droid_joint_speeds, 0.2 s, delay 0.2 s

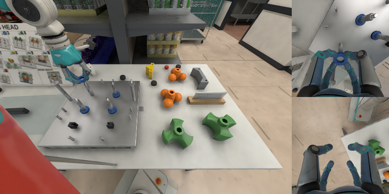R joints 37 68 -48 115 72 -86 -1, 381 -339 1015, -1 1 -100, 62 79 0, 54, tips 0 -34 123, 33 0 123, 0 34 123, -34 0 123. L joints 30 89 -66 124 -112 58 -19, 283 424 958, 1 0 -100, 38 -93 1, 28, tips 0 20 122, 20 0 122, 0 -21 122, -21 0 122. Torso joints 621. Base. Head 30 50. Camera 143 39 1211, 56 32 -77, 50 -87 0

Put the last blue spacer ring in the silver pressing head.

[0.00, 0.00, 0.00, 0.01, 0.00, 0.00, 0.00, 0.57, 0.000, 0.000, 0.000, 0.000, 0.000, 0.000, 0.000, 0.000, 0.000, 0.000, 0.000, 0.000, -0.04, -0.10, -0.03, -0.07, -0.10, -0.02, 0.03, 0.90, 0.000, 0.005, 0.008, 0.005, 0.003, 0.003, -0.003, -0.012, 0.010, -0.008, 0.005, 0.007, 0.000, 0.000, 0.000, 0.00, 0.00, 0.00]
